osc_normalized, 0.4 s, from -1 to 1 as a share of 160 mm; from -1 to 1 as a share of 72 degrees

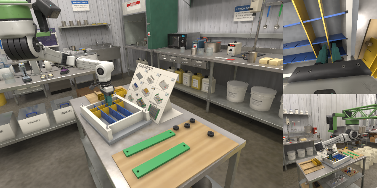R 680 42 70, 0 0 -100, -11 99 0, 18. Base. Camera 385 -888 526, 46 79 -39, 85 -53 -7

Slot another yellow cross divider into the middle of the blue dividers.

[0.079, 0.312, 0.212, 0.000, -0.001, -0.015, 0.56, 0.000, 0.000, 0.000]
